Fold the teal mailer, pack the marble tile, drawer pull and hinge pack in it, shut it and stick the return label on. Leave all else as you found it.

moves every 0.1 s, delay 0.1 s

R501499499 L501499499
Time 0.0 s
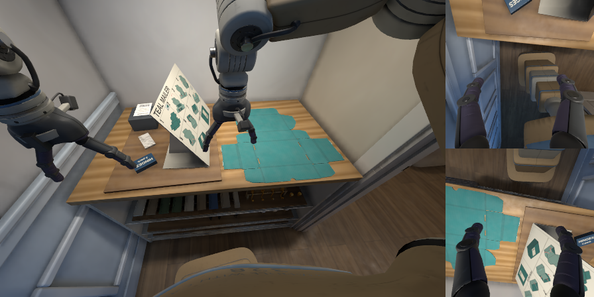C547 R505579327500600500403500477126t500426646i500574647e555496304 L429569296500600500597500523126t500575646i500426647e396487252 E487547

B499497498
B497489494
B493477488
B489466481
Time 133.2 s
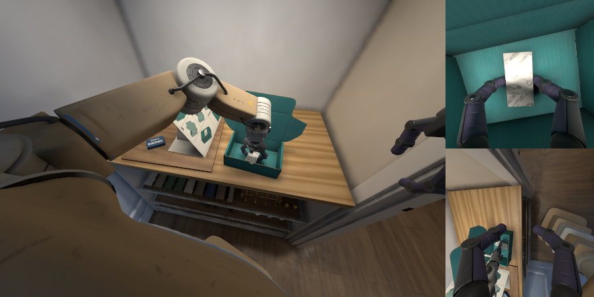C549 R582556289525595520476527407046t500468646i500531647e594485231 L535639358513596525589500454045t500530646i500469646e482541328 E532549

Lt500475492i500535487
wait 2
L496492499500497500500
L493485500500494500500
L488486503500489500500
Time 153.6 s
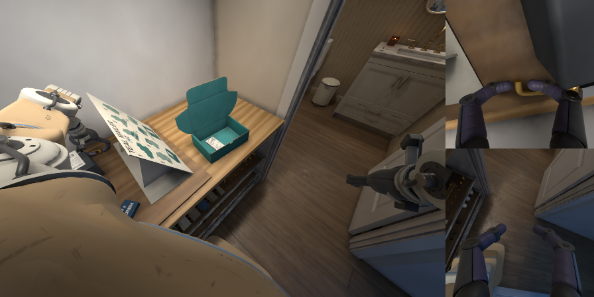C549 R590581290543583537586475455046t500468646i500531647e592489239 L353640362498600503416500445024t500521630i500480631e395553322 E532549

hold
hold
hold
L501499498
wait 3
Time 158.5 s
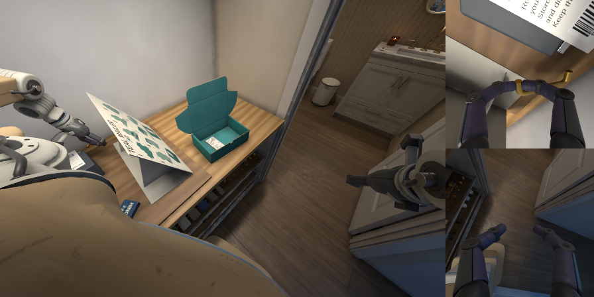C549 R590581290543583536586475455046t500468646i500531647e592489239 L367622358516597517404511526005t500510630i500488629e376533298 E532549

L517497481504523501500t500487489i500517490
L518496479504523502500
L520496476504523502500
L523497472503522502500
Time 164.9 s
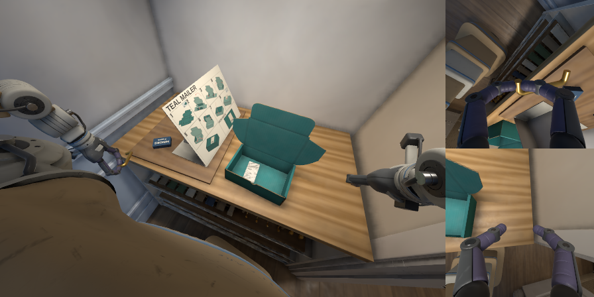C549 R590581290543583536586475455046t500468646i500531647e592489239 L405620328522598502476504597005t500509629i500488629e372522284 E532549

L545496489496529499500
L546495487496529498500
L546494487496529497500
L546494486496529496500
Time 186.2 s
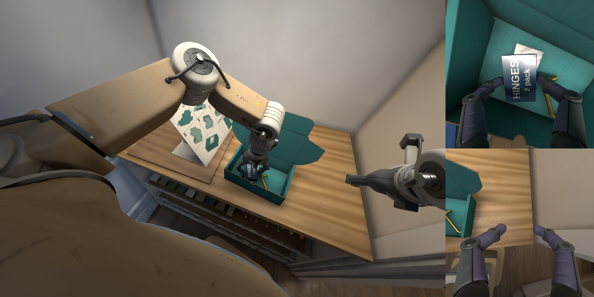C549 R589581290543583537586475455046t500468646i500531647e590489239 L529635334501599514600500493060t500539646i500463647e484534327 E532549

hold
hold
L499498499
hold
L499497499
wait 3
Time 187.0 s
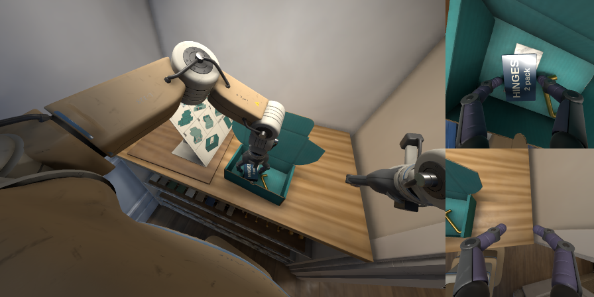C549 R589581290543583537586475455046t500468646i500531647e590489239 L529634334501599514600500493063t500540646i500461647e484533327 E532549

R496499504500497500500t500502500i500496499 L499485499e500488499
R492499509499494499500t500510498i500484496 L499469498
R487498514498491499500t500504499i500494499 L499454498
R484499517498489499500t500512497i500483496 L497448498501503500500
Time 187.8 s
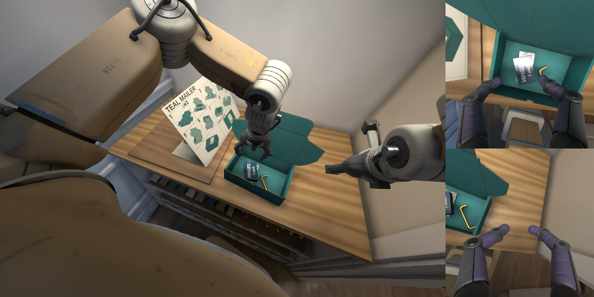C549 R580582302535584542594471480035t500473645i500525646e588491244 L525608336505597522596501471063t500540646i500461647e476514327 E532549

R480498525498485499500 L479481513511531500500
R481498524498485499500 L479482513512530500500
R484499525498485499500 L479482512512530500500e463486503
R487500527498486499500 L480481513512531500500
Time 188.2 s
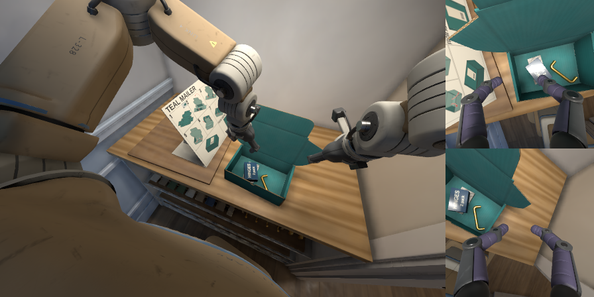C549 R572582313526586544595469503039t500472646i500528647e585494247 L517600342519592533573509433063t500540646i500461647e462506329 E532549

R495502528498490500500 L482478516512530500500
R503503527499494500500 L486475520511528500500e449505508
R510503524 L499472527507519500500e465507506
R511503520 L512470534503509500500
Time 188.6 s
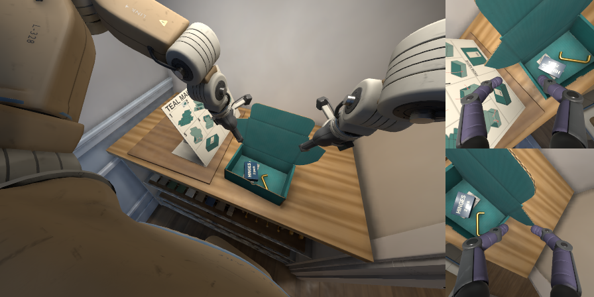C549 R570583325521587545594469516039t500472646i500528647e582498251 L510590351534587537540522411063t500540646i500461647e442502331 E532549

R511503515 L520480534
R509502510 L518494528
R505500505 L510500516501500500500
L503499504
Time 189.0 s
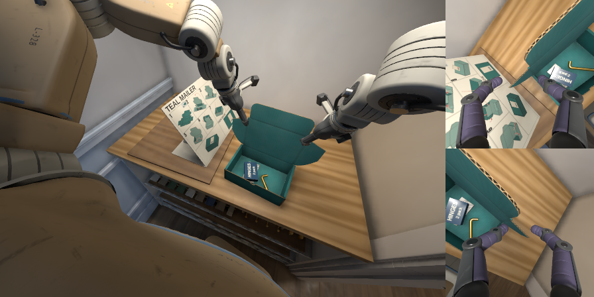C549 R574584332521587545594469516039t500472646i500528647e581502254 L517584364535586536536523410063t500540646i500461647e441504332 E532549

hold
L500498498
hold
hold
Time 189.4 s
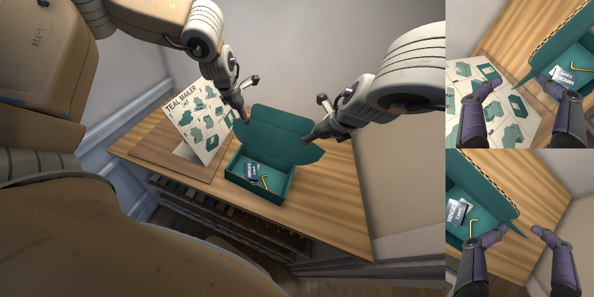C549 R574584332521587545594469516039t500472646i500528647e582502254 L517584365535586537536524410063t500540646i500461647e442504332 E532549

R501499498 L501499498
L502498498
hold
hold
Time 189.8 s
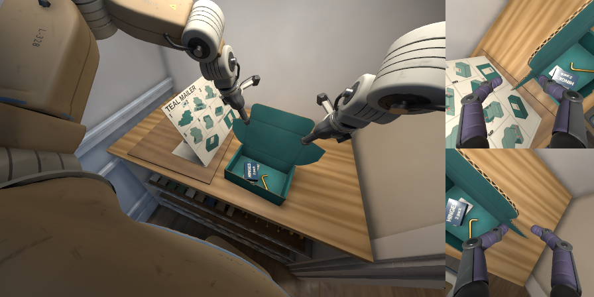C549 R574584332521587545594469516039t500472646i500528647e582502254 L518584365535586537536524410063t500540646i500461647e442504332 E532549

hold
R502508497 L502508497t500489500i500511500
R503518495 L503518496t500494499i500509499
R503523496 L502522496t500497500i500504500
R501522497501502501500 L501521497500499499500t500498500i500502500
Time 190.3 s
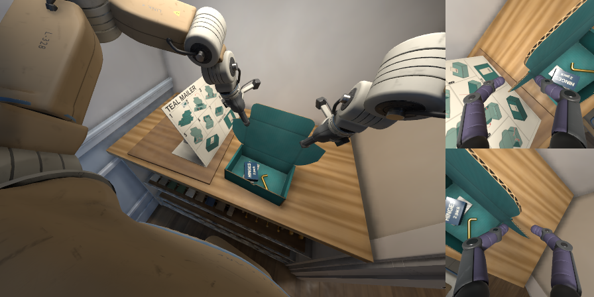C549 R575588331521587545594469516039t500472646i500528647e583504255 L519588364535586537536524410049t500533646i500468647e444506333 E532549

R499515498502508504500 L501515498497493497500t500489498i500515497
R498508499504514508500 L501508497494486494500t500496500i500504500
R498502500505518511500 L502502497492482491500t500493499i500511498
R498499499505519512500 L502499496491481491500t500502501i500496501
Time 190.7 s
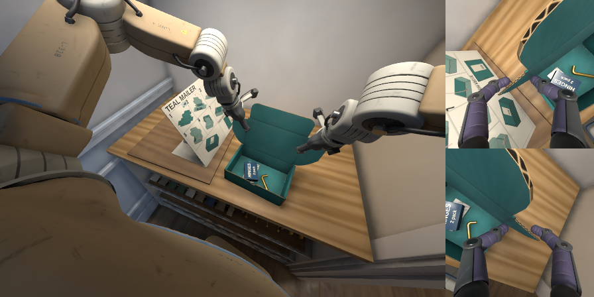C549 R575596331521587545596474505039t500472646i500528647e584509257 L519595364535586537546518413034t500527645i500476645e445511335 E532549

R497498498505520511500 L501497496491481491500i500496501
R498497496505520511500 L500496495491480491500
R497496495505520512500 L499496494491480491500t500502501i500496501
R497496494505520512500 L499496494491480491500e497501500
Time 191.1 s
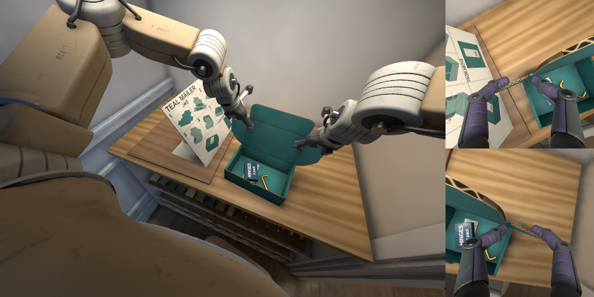C549 R574595331520587546597491475040t500472646i500528647e586511257 L519595363537586535570500428039t500528646i500473646e444513336 E532549

R496496494505520511500e503502499 L498496494491481491500i500498500
R496496494505519512500e503501499 L498496494491481491500i500498500
R496496495505519512500t500500501 L499496493490480491500
R496497496504519513500 L500496493490480491500i500499500
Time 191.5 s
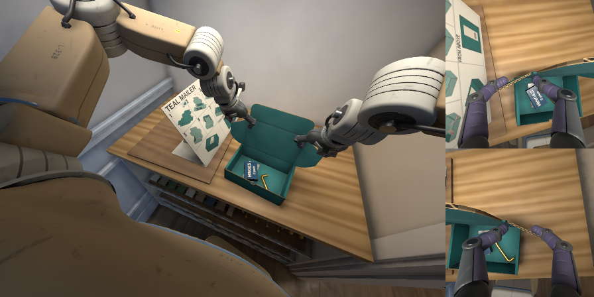C549 R572594330518587547585510449040t500472646i500528647e588511256 L518593360538586534586481452042t500529647i500471647e441513336 E532549

R495496496504520513500t500499501 L501495493489481491500
R494496497504520514500 L502495493489481491500
R493496497503519514500 L503496491488482492500t500501499i500501500
R491496498502517515500t500498500 L505496490487484492500
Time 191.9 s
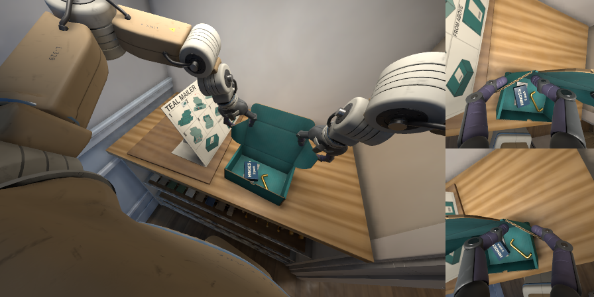C549 R570593328515587547564528428039t500473646i500528647e591513256 L519592358540586532592464481041t500528646i500470647e439514336 E532549

R486496500501513516500 L509496487486487492500t500502500i500502500
R482497503501507515500 L513497485486493492500i500503500
R481497507501499511500i500497499 L517497486491501494500t500499500i500506498
R483497508501493505500i500495499 L516498488497508497500t500493499i500513497
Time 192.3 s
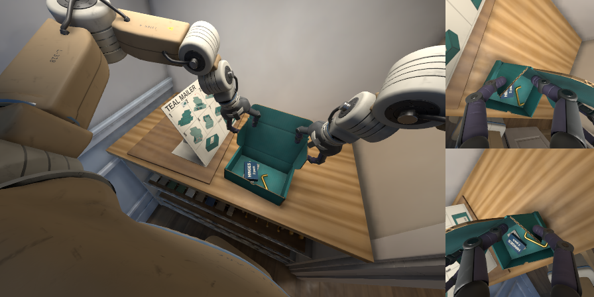C549 R564592329504588546542541419043t500471646i500531647e593515256 L522591353545587522588453506044t500528646i500468647e438516337 E532549

R497498500500490496500t500501500 L503497496505511502500t500489497i500520494
R512498489499488488500i500494499 L488497504511511507500t500492498i500516496
R515496487498484485500i500494499 L484495506513514508500t500506501i500496501
R509496493499488490500 L491496503509512506500t500509503i500489503
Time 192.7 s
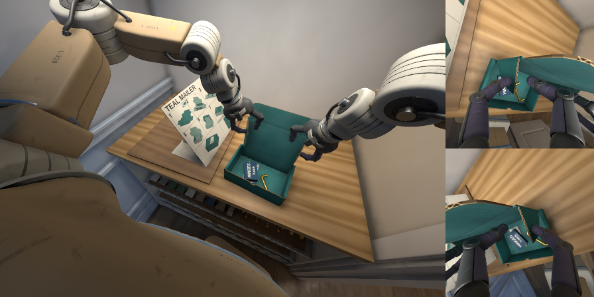C549 R562591329502589546554538425041t500471646i500529647e593515255 L523591352546587520589455492022t500519643i500481644e439516337 E532549

Lt500508502i500488503
Li500492502
Ri500498500 Li500496501
R500499498i500499500
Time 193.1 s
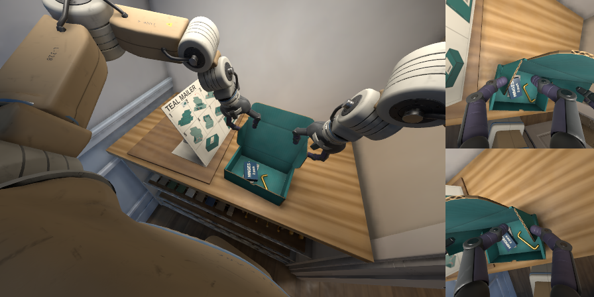C549 R565591328504589546565532431038t500472646i500526646e593513255 L521590354543587522590461480043t500528646i500469647e438515337 E532549

Li500501500
Li500502499
R501498498500497498500i500499500 L499498499502503501500i500503499
R503497497499492495500i500500501 L498496499505507502500i500504499
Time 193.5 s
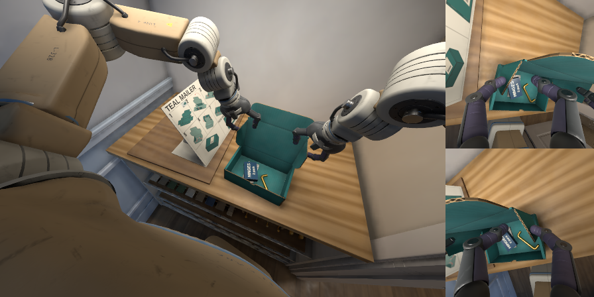C549 R565591328505589546564532431038t500472646i500526646e593513255 L521590354543587522590461480044t500528646i500468648e438515337 E532549

R505495495499485490500 L495494501509514505500
R507494494498480487500 L493493503512520507500i500504499
R508490494497477485500i500500499 L493489503514523508500
R506485494496476484500 L494485501514523510500i500501500
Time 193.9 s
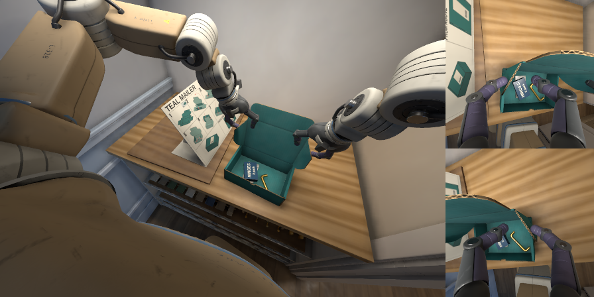C549 R567590327507589545580522444039t500472646i500527647e592510254 L519589355542588524586470459041t500528646i500471647e437513336 E532549

R505482495496477485500 L495482500513522510500
R504482495496479487500i500501500 L497482499511520509500
R503487496498486491500 L498487499508514506500
R501494497499494496500
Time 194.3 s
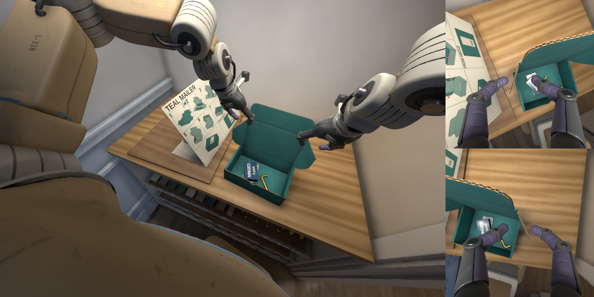C549 R569583326511589543597500474039t500472646i500527646e589503252 L517583356539588527571491430040t500528646i500472646e437507334 E532549

hold
hold
R501498497501506502500t500498500i500502500 L500492496495490497500t500498500i500502500
R502496494501512504500t500496500i500505500 L500484493489481493500t500495500i500505500
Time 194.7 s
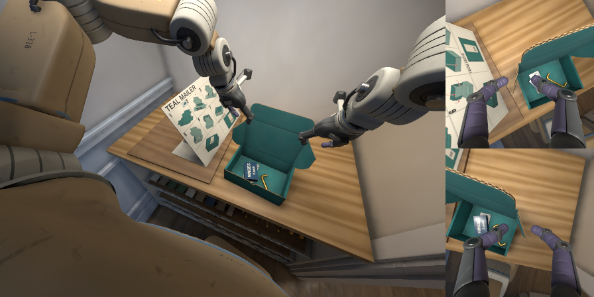C549 R569582325512589543598497479039t500472646i500527646e588502252 L517582356538588528567495426040t500528646i500472647e437506333 E532549

R503495492502517506500i500504500 L499480491486475491500
R504495491502520508500 L499479490485472490500t500495500i500505500e495493496
R503496491502521508500 L499478490484470489500i500504499
R504496490501522508500 L499478490484470489500t500490497i500515495
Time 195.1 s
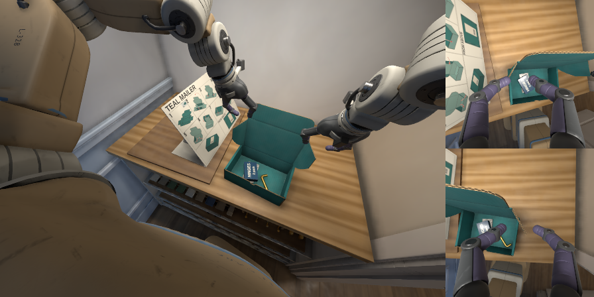C549 R570581323514590542591505458046t500468646i500531646e590502251 L516575353540588525585474454030t500523646i500476646e435504332 E532549

R503496491501522508500 L499479490484471490500t500497499i500505499
R503496491502522508500 L500479491484471490500t500491497i500512496
R503495491502521507500e499497499 L506481495483471490500t500505502i500493503
R504495491502521507500e497493497 L512484500482471490500
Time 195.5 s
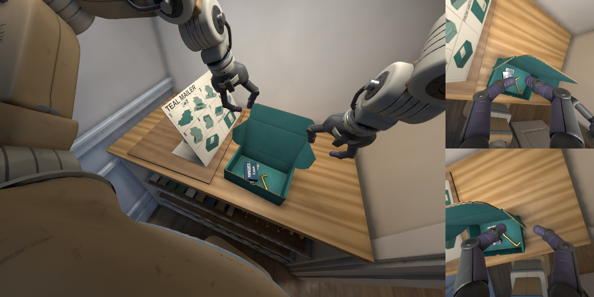C549 R571580320517590539571516432047t500468646i500532646e591502251 L516566350544587522589455502014t500516644i500486644e432503331 E532549

R504495491502521508500e498494497 L518488505480473490500
R504496491501522508500e498494497 L522490510479473490500
R504495491501521508500e497494497 L525491511480473490500i500499500
R503495491502521507500e499496497 L524493511480474491500
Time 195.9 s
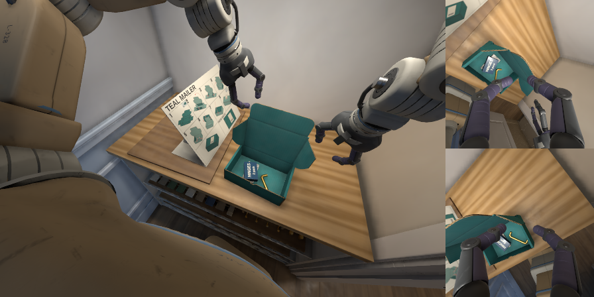C549 R573578317518591536544525414047t500468646i500532646e590499249 L523561352548586516571451549026t500521646i500479647e436504332 E532549

R503495492502518506500 L517502507484480494500
R502496493501514505500 L512509504488487496500
R501498495500508503500 L506508502493493498500
hold
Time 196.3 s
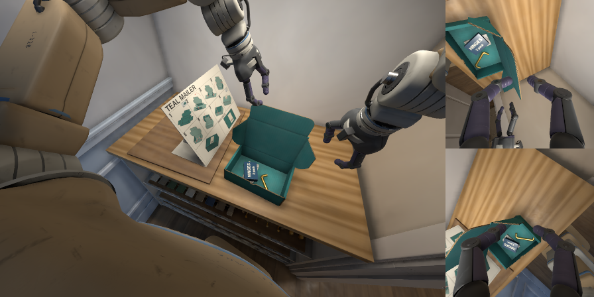C549 R574576314519592533518530406047t500468646i500532646e590498248 L531561356552585510547461579026t500522646i500479646e442507334 E532549

hold
hold
hold
hold
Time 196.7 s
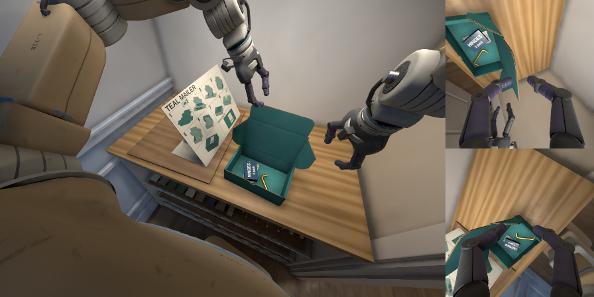C549 R574576314519593532515530406047t500468646i500532646e590498248 L531562356553585509546463581026t500522646i500479646e442508334 E532549

L500498498
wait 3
L500507499498500501500t500495500i500505500
L500516499497500502500
L500519499t500495500
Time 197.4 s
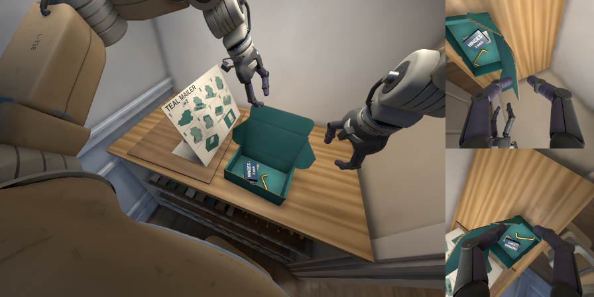C549 R574576314519593532515530406047t500468646i500532646e590498248 L531563356552585509546464581024t500521646i500480646e442508334 E532549

L500516499t500495500i500505500
L500510498t500495500i500505500
Lt500495500i500505500
Lt500495500i500505500
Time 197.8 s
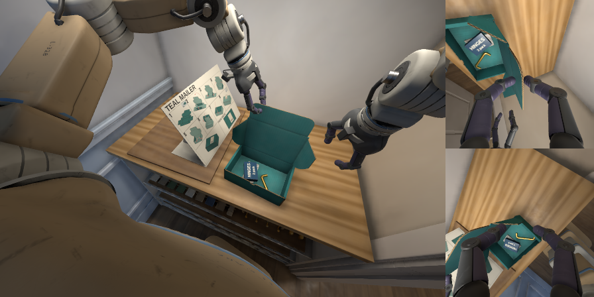C549 R574577314519593532515530406047t500468646i500532646e590498248 L531571356551586507546466582011t500514646i500486647e443512336 E532549

L500498498t500495500i500505500
Lt500495500i500505500
Lt500499500i500501500
Lt500492496i500512494
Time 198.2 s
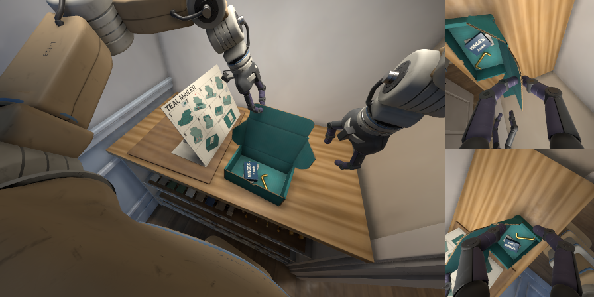C549 R574576314519593532515530406047t500468646i500532646e590498248 L531571356551586507546466582002t500509647i500490647e443512336 E532549

Lt500485491i500523487
L500499498501500500500t500479487i500530481
L498499496508500496500t500480489i500529483
L497500493515500491500
L495503490519500489500
